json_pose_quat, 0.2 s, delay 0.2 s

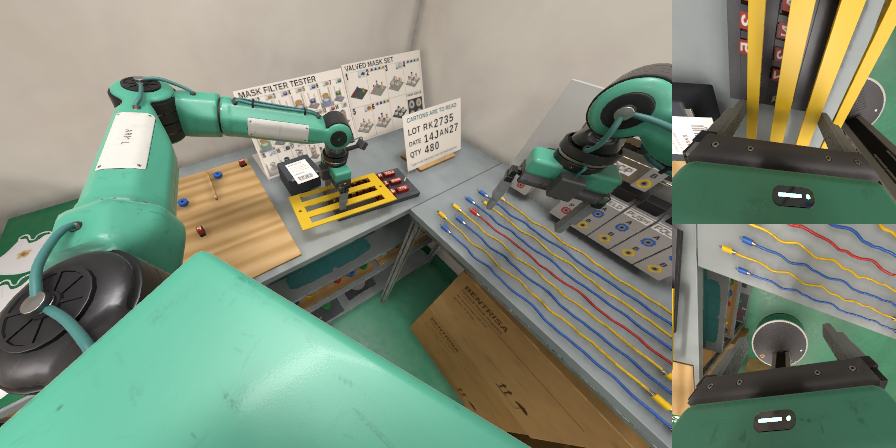R 560 -141 232, 0 0 -100, 0 -100 0, 110. L 571 296 71, -2 0 -100, -60 -80 1, 105. Base. Head 29 51. Camera 122 39 562, 55 31 -78, 49 -87 0
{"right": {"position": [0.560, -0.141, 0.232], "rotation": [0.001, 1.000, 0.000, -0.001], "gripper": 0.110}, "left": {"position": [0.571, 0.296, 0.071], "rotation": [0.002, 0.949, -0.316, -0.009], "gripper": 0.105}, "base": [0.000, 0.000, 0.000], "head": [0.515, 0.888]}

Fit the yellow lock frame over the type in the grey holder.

{"right": {"position": [0.560, -0.142, 0.232], "rotation": [0.000, 1.000, 0.000, -0.001]}, "left": {"position": [0.657, 0.261, 0.072], "rotation": [0.004, 0.945, -0.326, -0.005], "gripper": 0.095}}
